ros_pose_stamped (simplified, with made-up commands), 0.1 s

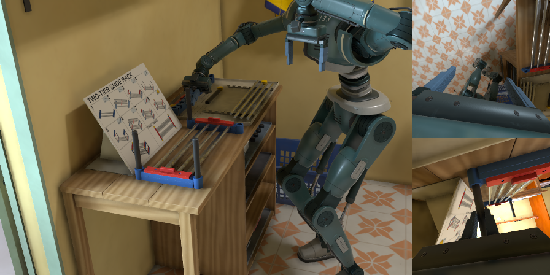R 572 -176 109, 52 69 -50, -80 60 0, 17. L 299 280 352, -1 0 -100, 48 -88 0, 110. Base. Camera 962 1593 784, -22 -88 -42, -96 27 -5
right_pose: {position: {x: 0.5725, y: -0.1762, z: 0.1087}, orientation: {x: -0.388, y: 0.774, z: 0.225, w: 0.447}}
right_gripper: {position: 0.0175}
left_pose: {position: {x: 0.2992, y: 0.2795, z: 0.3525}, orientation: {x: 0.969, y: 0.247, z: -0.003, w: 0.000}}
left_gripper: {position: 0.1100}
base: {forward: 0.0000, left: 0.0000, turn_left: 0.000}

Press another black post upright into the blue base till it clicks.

right_pose: {position: {x: 0.5715, y: -0.1767, z: 0.0943}, orientation: {x: -0.389, y: 0.775, z: 0.224, w: 0.444}}
right_gripper: {position: 0.0085}
left_pose: {position: {x: 0.2996, y: 0.2795, z: 0.3522}, orientation: {x: 0.969, y: 0.247, z: -0.004, w: 0.000}}
